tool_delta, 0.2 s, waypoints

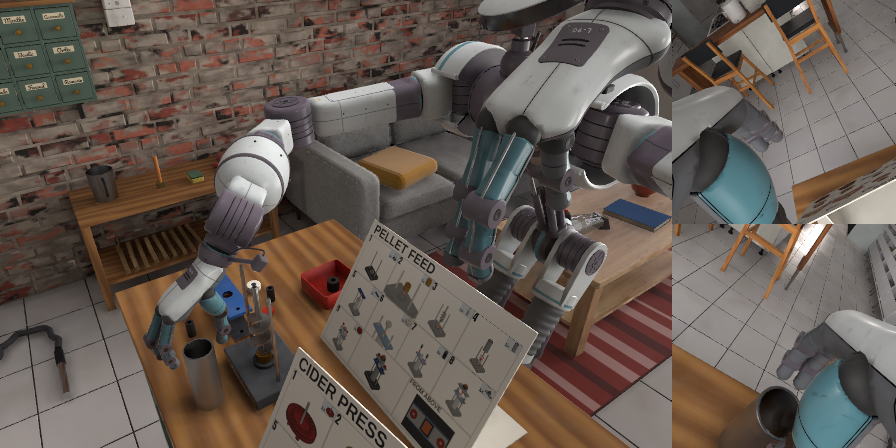R -277 647 670, 0 100 0, -85 0 -53, 74, tips 21 11 153, 34 105 155, 9 105 154. L 150 217 368, 0 100 0, 76 0 65, 119, tips 21 14 152, 30 -130 154, 6 -130 154. Base. Camera 793, -2 51 86, 100 3 0

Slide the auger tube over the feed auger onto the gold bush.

R501499511500500500500t500500500i500500500m500500500 L500500500 B500500500
